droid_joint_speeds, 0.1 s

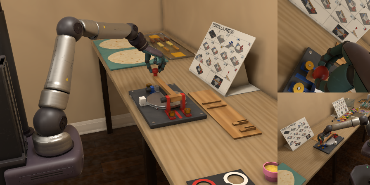R joints -56 38 -20 67 -16 49 50, 569 402 122, 0 0 -100, 100 0 0, 23, tips 15 27 124, 23 65 125, 6 65 125, -10 43 56, -22 42 51. Torso joints 580. Base. Camera 127 -1145 682, 20 90 -39, 97 -25 -7

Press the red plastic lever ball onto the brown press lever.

[0.01, 0.02, 0.00, 0.04, 0.00, -0.06, 0.01, 0.92, 0.000, 0.011, 0.000, 0.000, 0.000, 0.000, 0.000, 0.000, 0.000, 0.000, 0.000, 0.000, 0.000, 0.000, 0.000, 0.000, 0.000, 0.000, 0.00]
